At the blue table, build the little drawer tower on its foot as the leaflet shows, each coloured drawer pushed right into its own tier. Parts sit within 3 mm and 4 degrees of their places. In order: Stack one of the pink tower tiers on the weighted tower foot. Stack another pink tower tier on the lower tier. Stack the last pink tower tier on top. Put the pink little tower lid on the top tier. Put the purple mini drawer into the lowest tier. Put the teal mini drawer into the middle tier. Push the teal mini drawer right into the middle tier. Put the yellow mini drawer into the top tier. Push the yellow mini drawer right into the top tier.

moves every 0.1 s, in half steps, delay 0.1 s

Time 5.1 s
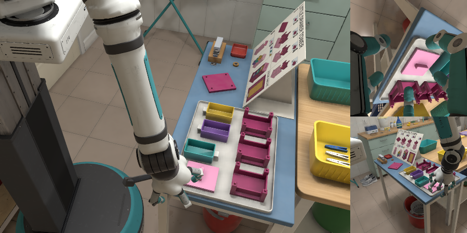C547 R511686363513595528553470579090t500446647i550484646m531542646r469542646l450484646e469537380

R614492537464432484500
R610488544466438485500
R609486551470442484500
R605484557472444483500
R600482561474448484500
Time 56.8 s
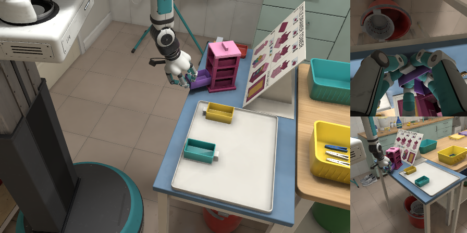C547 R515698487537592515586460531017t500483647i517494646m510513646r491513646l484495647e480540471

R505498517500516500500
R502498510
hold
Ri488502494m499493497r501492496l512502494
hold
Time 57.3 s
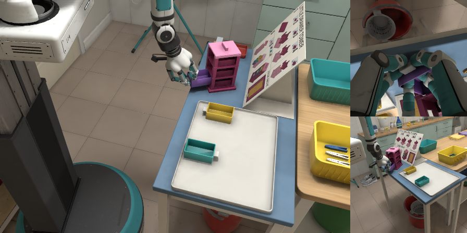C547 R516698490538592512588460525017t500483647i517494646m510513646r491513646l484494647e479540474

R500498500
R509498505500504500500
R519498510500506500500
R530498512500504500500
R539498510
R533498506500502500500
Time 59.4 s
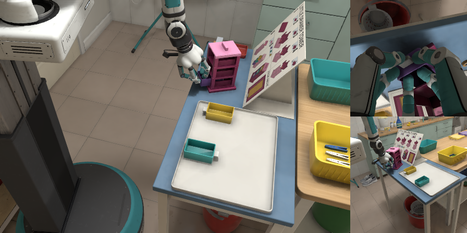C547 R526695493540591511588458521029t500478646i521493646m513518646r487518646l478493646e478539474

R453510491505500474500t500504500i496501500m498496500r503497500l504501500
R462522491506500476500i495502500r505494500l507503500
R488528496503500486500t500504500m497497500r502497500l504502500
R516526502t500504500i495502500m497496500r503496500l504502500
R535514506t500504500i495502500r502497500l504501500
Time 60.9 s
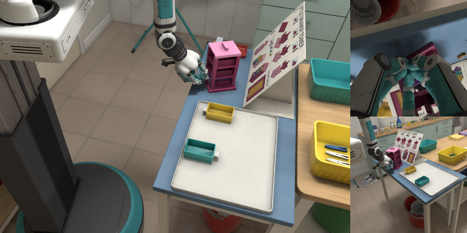C547 R529701494555582513580443519007t500488646i510496645m507509645r493509645l489496645e481548477

R501498497t500499501i502500502m501502502r498502502l498500502
R502498499t500501499i499500500m500499500r501500500l500501500
Rt500503499i497501499m499498499r502498499l503501499
R502498499t500500501i501500500m501501501r500501501l500500501
Rt500500501i501500501
Rr499502502
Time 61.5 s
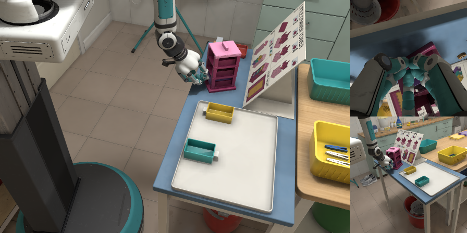C547 R529701494555582513580443520008t500487647i512496647m508509646r493509646l488496647e481549477

R497496499m500502502r499503502
R488496496
R475494493m500502501r499503501
R471488492r500501500
R474476495t500499500i501500500l499500500
R487450501503504501500t500496500i504499500m502503500r498503500l496499500
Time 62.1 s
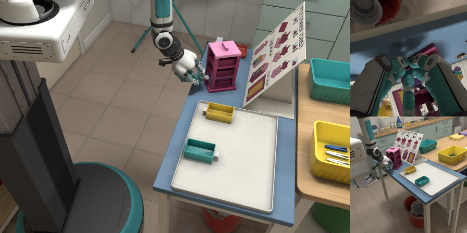C547 R525699493555582513580443519011t500487647i512496647m508511647r492511647l488496647e479545477

R498426501506506504500t500492500i507498500m504506500r496505500l493498500
R500414489511514511500t500492500i508497500m505506500r495506500l492497500
R499418475516526519500
R499450455519542527500i503499500l497499500
R499488438520554535500
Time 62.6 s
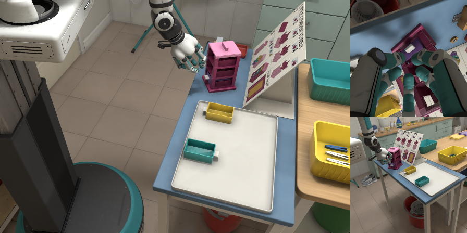C547 R524680490548586514587451500027t500478647i520493647m512517647r488517647l480493647e473525468

R503520426518562540500
R505538416515566543500
R508540411510560548500
R512534407506554547500
R514528406505562545500
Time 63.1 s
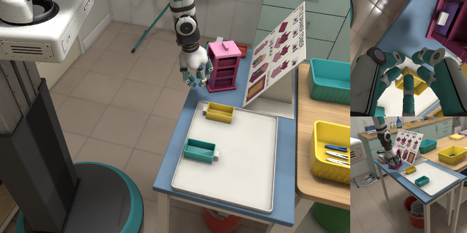C547 R525687468515599507583491444028t500478647i521493647m513518647r487518647l479493647e483531452

R518518409502574542500
R522508409495580543500
R522502405492580544500
R522492399489578543500
R521484395484576541500
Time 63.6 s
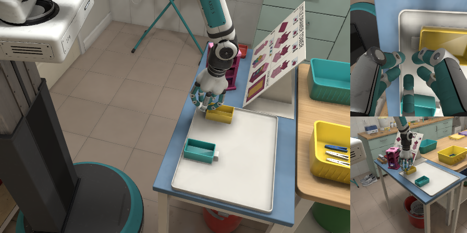C547 R531691442478597508522513403028t500478647i521493647m513518647r487518647l479493647e492544433

R518478394480570540500
R513476398479564539500
R508480406479556534500
R502488418480546530500
R496504448485530521500
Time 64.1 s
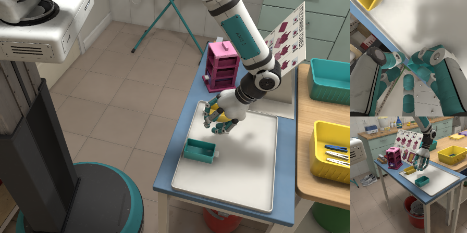C547 R535685413449585513457488411028t500478647i521493647m513518647r487518647l479493647e495560417

R495516476491514510500
R497512493
R497502499500500500500
hold
hold
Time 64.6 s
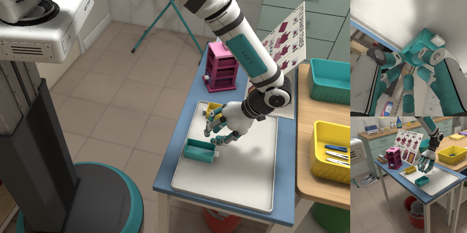C547 R534687409446583514452483414028t500478647i521493647m513518647r487518647l479493647e495565415

hold
hold
R500500500
hold
R498498501
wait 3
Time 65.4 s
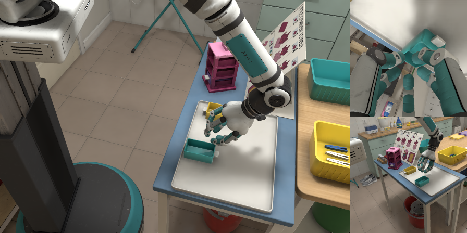C547 R534687410446583514452483414028t500478647i521493647m513518647r487518647l479493647e495566415

R502506488497500493500
R506516478496502484500
R510534470496502478500
R512548465493500477500
R506550476496500484500
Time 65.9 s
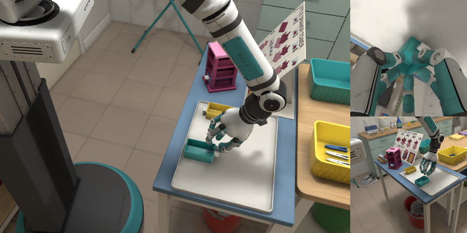C547 R537695404458590511449486415028t500478647i521493647m513518647r487518647l479493647e494565413

R501542491
R499532498
R498522501
R498510501
hold
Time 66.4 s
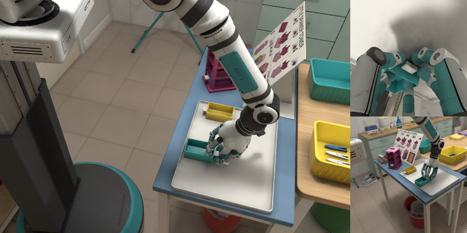C547 R538703403460591510449487415028t500478647i521493647m513518647r487517647l479494647e495571412

hold
Rt500505500i497501500m497496500r503497500l504500500
Rt500508500i493502500m496495500r505494500l507501500
Ri490503500r504496500l505501500
Rt500501499i495502499m499499499r502497499l501500499
Rt500505497m497495497r503496497l505501497
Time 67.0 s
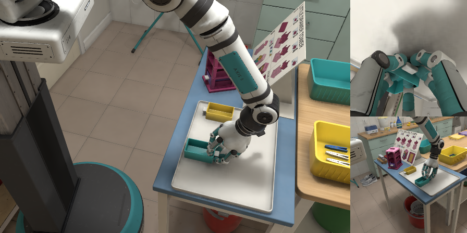C547 R538703403461591510449488415021t500482648i516495648m511515648r489515648l482495648e495571412

Rt500508496i493502495m494491495r506492495l510502495
Rt500511495i489503493m492488493r508489493l513504494
R497498499
Rr508492494l510503495
Rt500509496l510501495
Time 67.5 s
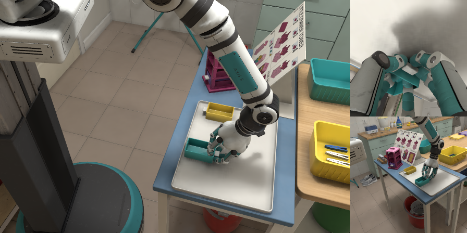C547 R538704403461591510449488415018t500484647i516495647m510515647r490512646l485496646e495571412

hold
hold
R497484499
R498466501
R500442504502496499500t500509495r508494495
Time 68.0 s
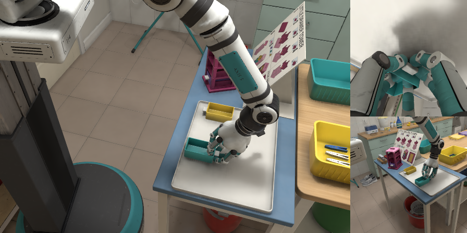C547 R538700403461591510449488415017t500483647i516495647m510515647r490512646l485496646e495568412

R496426517506488498500
R486428540512474493500
R472442565521458487500
R458464588528442484500m493488493l510500495
R444486598531432481500
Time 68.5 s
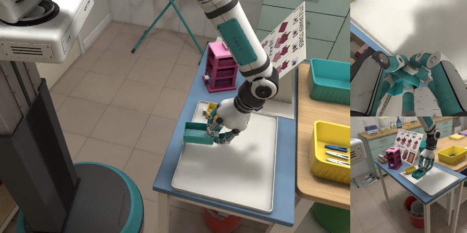C547 R534685414465593512472502404017t500484647i516495647m510515647r490512646l485496646e491546419

R434504599530424477500
R427510598527420476500i488504493r508495495
R424508591525416477500
R424504580523414476500l509499495
R429500569520414475500
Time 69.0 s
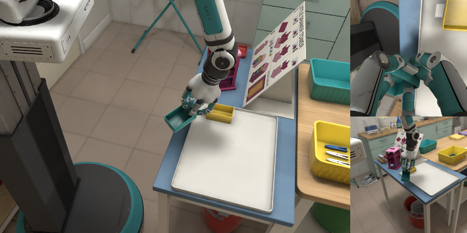C547 R513686443477596513556525421017t500483647i516495647m511514647r490512646l485496646e486533433

R436496562516414474500
R443494553511412474500
R449492546507410474500
R461490542503412475500
R470490538499414477500r508496496l509499496
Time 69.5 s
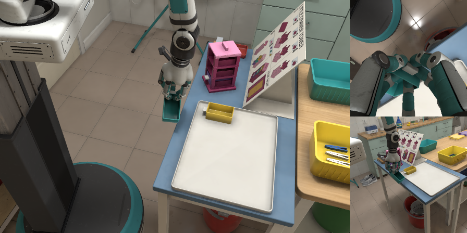C547 R499685457492599508599509493017t500483647i516495647m511514647r490512646l485496646e480524447

R479488539495426476500
R487486542495442476500
R497488536496462480500
R503492525497480488500
R506492519499488492500
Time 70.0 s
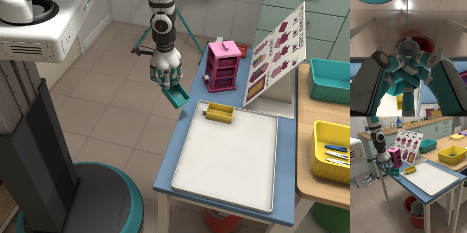C547 R496683467507600503591492540017t500483647i516495647m511514647r490512646l485496646e473520458

R507492519498490490500m492488493l509498497
R506492519498490490500
R506490521499490492500
R504492522499490492500
R506492519498490490500
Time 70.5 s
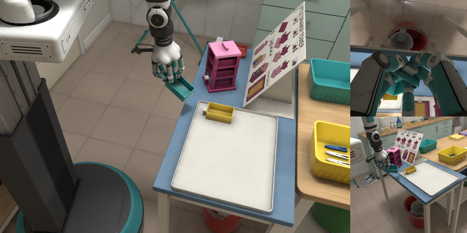C547 R499681473515599503586485549018t500483647i516495647m511514647r490512646l485495647e471519462

R508492525496480489500r509497497
R516488545491454484500
R523486562485432478500
R522494567480424476500
R517508560476428477500
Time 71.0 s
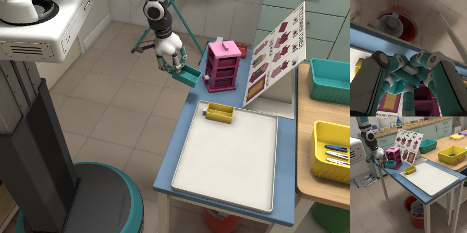C547 R504679485529596504556480581018t500483647i516495647m511514647r490513647l485495647e466520471

R512526536479446485500
R505540513486468491500
R510530503491486495500
R513510501
R509500501t500508496i489503494m494489494r507497497l507498497
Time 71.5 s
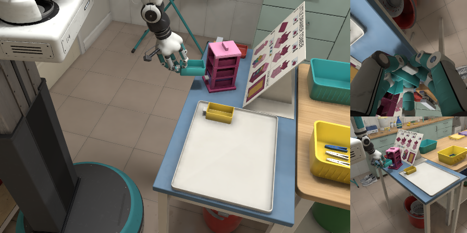C547 R509686493538593502522489597018t500483647i516495646m511514647r490513647l485495647e468528478

Rt500507497i491503495m495491495r506498498l505498498
hold
Ri490503494r506498497
Rl506498497
hold
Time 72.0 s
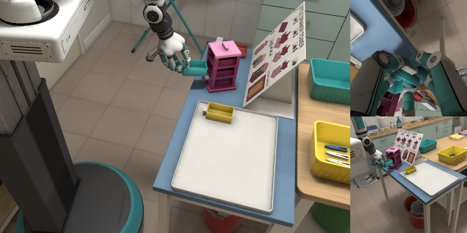C547 R509686493538593502522489597018t500483647i516495646m511514647r490513647l484495647e468528478

R499498496
hold
hold
R497498497
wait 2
R504496499500500496500
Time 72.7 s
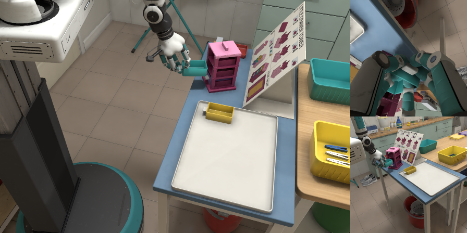C547 R509686493538593502522489597018t500483647i516495646m511514647r490513647l484495647e468528478

R510496498501500493500
R510498498
R511498500
R509496507
R507496512
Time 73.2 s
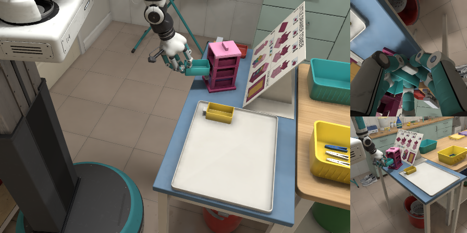C547 R512686493540591502522488597018t500483647i516495646m511514647r490513647l484495647e469529478

R510498503502492499500
R512498491502486499500
R513498484500484500500m495490494
R513498484499486498500
R506498489499492498500
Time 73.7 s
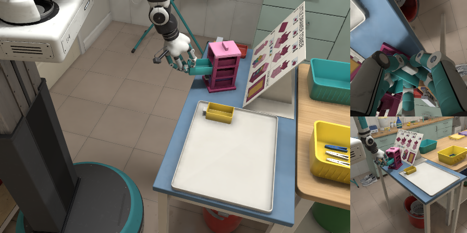C547 R516686493540591506512488599018t500483647i516495646m510514647r490513647l484495647e472529475

R500498496500496500500
R497498499
hold
R499498498
R511498496500498500500
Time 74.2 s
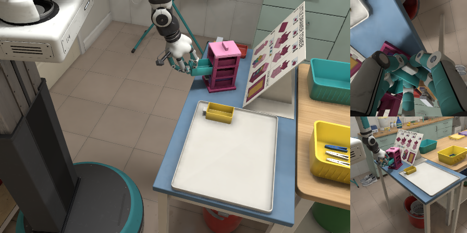C547 R516686492540591507509488599018t500483647i516495646m511514647r490513647l484495647e472529474

R525498497500494500500
R532500500
R536500505502498499500m495491495
R535498506
R525498503t500506497i492502496m496493497r505499498l504499498
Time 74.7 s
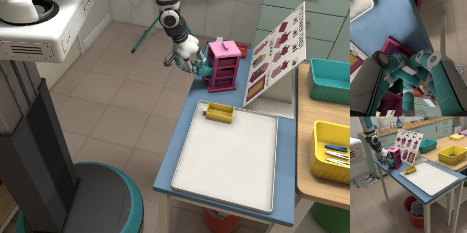C547 R526686493540591509506487599018t500483647i516495646m511514647r490513647l484495647e475531472

R512498502t500502499i497501499m499498499r502500499l502499499
Rt500499500i501500500m500500499r499500500l500499500
Rm500500499l499499500
Rt500499500m501500500r500501500
Rt500499500i501500500m501501500r500502500l499499500
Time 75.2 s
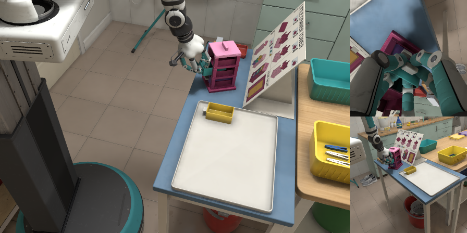C547 R527686494540591509506487599021t500481648i517494647m511516647r489513647l483495647e475532472

Rt500497500i503499500m502502500r499504500l497499500
Rt500495500i505498500m503504500r497505500l495498500
Rt500497499m502503500r498503500l497499500
Rm500501500
R497496497i501500500
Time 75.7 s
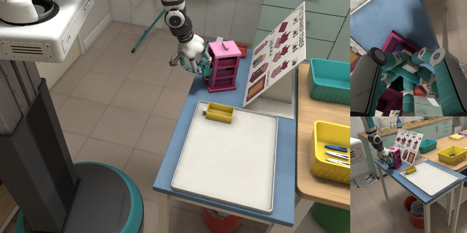C547 R527686494540591509506487599030t500477647i522493647m514519647r487518647l479493647e475532472

R497482497i499500500
R494472496499500498500
R477478492500500489500
R458492491504500479500t500502500i498501500m499498500r502498500l502500500
R451508491506498476500t500505500i495502500m497496500r504495500l505501500
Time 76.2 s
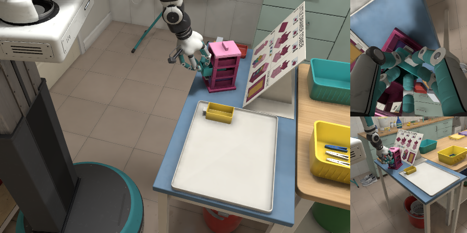C547 R523682492547588510505486599029t500478647i521493647m513518647r487517647l479493647e472528473

R458522493506498478500t500505500m497496500
R488526498t500505500i495502500m497495500r504495500l506502500
R516526502t500505500i495502500m497495500l506502500
R534514504t500502499i497501498m498497498r502497498l503501498
R536502505t500505498i492502496m495494496r505493496l507503496
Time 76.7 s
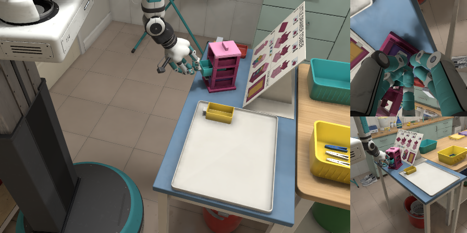C547 R521688492555582513503483598014t500485647i515495647m509512647r491512647l486495647e475536476

R530498505t500508496i489503494m493491494r507490494l511504494
R521498504
R516496502t500499501i502500502m501501502r498502501l498500502
R511496500t500499500i501500500m500500501r500499499l500501500
R506498500t500499501i503499502m501502501r498502501l498500501
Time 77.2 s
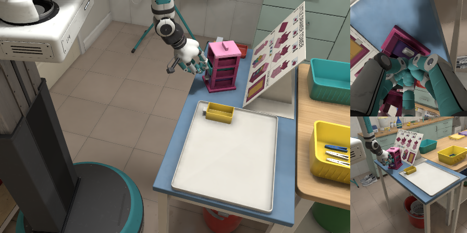C547 R529688494555582513503483598009t500487646i511496645m507510646r493510646l489496646e477537475

Ri501500501
Rr499501501
Rl499500501
R497498497
R485496495
R475494491
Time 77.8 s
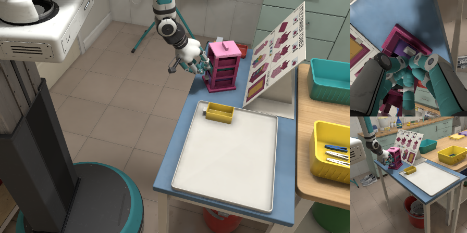C547 R528688494555582513503483598011t500487647i513496646m508511646r492511647l488496647e476536475

R474494474501500497500
R483494451502502499500
R500496431507516501500
R516498421514534503500
R524500426525556503500
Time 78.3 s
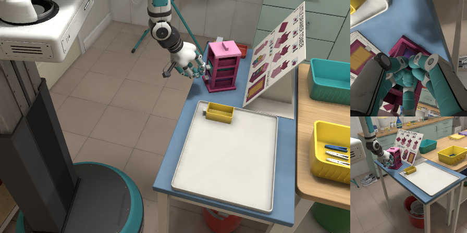C547 R527687479556582510516477596011t500487647i513496646m508511646r492511647l488496647e480535467

R529498439533574502500t500498500i502499500m501501500r499502500l498499500
R528498450538582502500t500495500i505498500m503504500r497504500l495498500
R523498456539584502500t500492500i508497500m505507500r495507500l492497500
R522498459539584500500l493498500
R520498464538582498500
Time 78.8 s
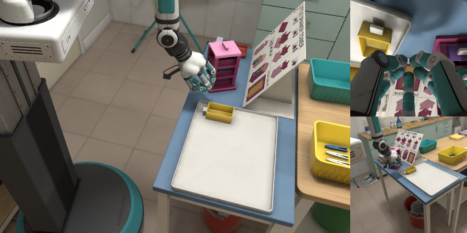C547 R535687465557582496574451545024t500479647i519494646m512516646r489516646l481494647e483535461

R518498469537580496500
R515498473536576494500
R509498479528558495500
R506498487517536495500
R501498493507516497500
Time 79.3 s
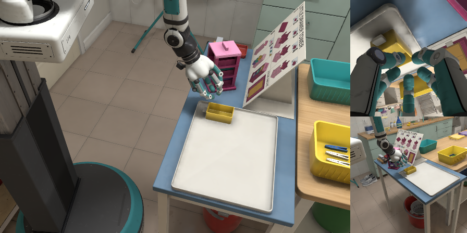C547 R539688459554583486581444483028t500478647i521493646m513518646r487518647l479493647e483536460

R497498499502504499500
hold
hold
R489506489504500509500
R477518479506500519500
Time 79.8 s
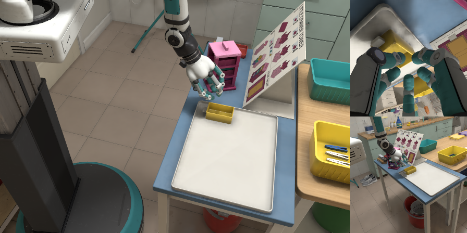C547 R538688459553583486581445478028t500478647i521493646m513518646r487518647l479493647e484536459

R473538474506500521500
R473556474506500519500
R484554483503500512500
R499542492
R511528496
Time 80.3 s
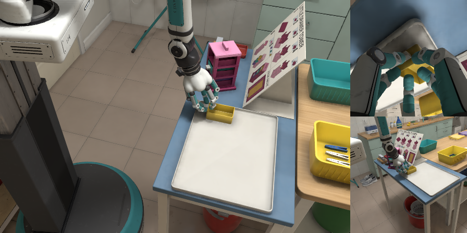C547 R533701454539591489588459476028t500478647i521493646m513518646r487518647l479494646e489544455

R517514493t500502500i499501500m500499500r501498500l501500500
Rt500505500i496502500m498497500r503495500l505501500
Rt500508500i492503500m496494500r505493500l508503500
R497498499t500505500m494492500r503495500l505502500
Rt500501499i498500499m500499500r501498499l502501499
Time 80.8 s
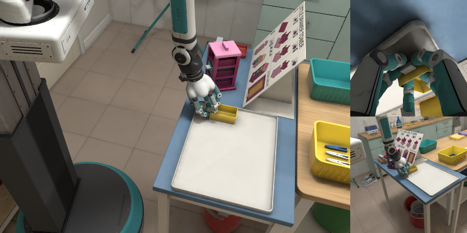C547 R535703453540591489588459476020t500483647i518495647m511515647r490515648l483495648e490547454

Rt500504497i494501496m498496497r504494496l507501496
Rt500508495i490503493m496493494r506490493l511503493
Ri489503493m495492494r506490493
Ri489503494m496493495r505491494
R497496499i490502495m497494496
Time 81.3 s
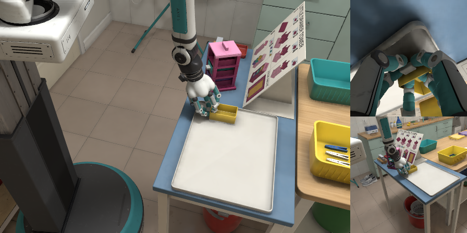C547 R535704453540591489588459476017t500483646i517495646m509514645r491513646l484495646e490547454

R497484499r504492495
R496468500500498500500
R488450507500494500500
R473438519502490499500
R444434533500480500500
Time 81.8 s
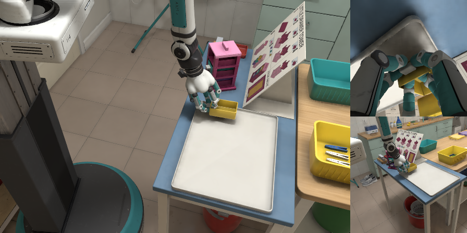C547 R534695455540591490589459479017t500483646i517495646m509514645r491513646l484495646e486537454

R418438543499470503500
R409444553501468502500
R411450563501470502500m498494497r503491496l510502495
R429456580501478502500
R449462594501486502500
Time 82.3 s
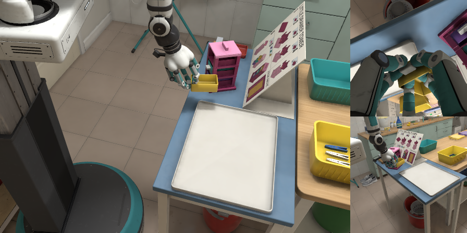C547 R512680470540592501592460503017t500483646i517495646m509514645r491513646l484495646e471521464

R473470595
R491478585
R505486561
R513490532
R509494512
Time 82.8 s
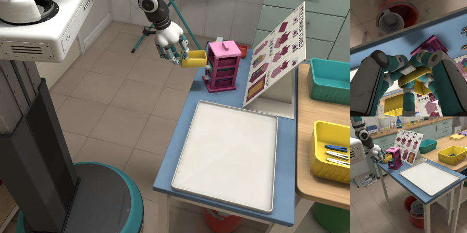C547 R508674492539592502592461507017t500483646i517495646m509514645r491513646l484495646e462518473

R503496501502498499500t500508496i489502495m499494498l511502495
hold
hold
R504498500
R512498502500502500500
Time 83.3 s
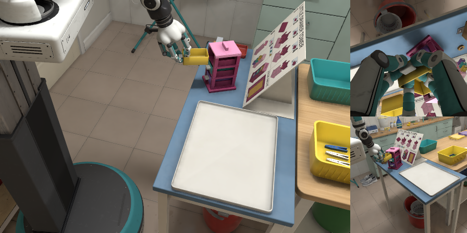C547 R509673493539592503592461507017t500483646i517495646m510514646r491513646l484495646e462518473

R511498500
R509498501
R509498507
R508498510500498500500m499494497r502491496
R507498501500492500500
